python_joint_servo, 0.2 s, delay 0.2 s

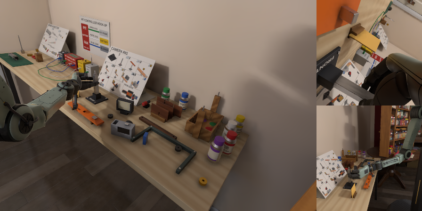R joints -84 10 75 -73 -4 -11, 210 683 920, 73 67 -14, -68 73 0, 17, tips 20 32 149, 31 67 150, 9 68 150, -14 52 68. Torso joints 719. Base. Camera 405 -323 1354, 18 85 -50, 98 -15 11
arm.servo_j([-1.459, 0.171, 1.309, -1.279, -0.062, -0.200])
arm.gripper.move(0.017)
arm.move_thumb(0.020, 0.032, 0.149)
arm.move_index(0.031, 0.067, 0.150)
arm.move_middle(0.009, 0.068, 0.150)
arm.move_ring(-0.014, 0.052, 0.068)
torso.move(0.719)
base.move(0.000, 0.000, 0.000)

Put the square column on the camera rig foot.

arm.servo_j([-1.461, 0.178, 1.268, -1.878, -0.068, 0.399])
arm.gripper.move(0.002)
arm.move_thumb(0.023, 0.052, 0.144)
arm.move_index(0.029, 0.056, 0.146)
arm.move_middle(0.008, 0.060, 0.147)
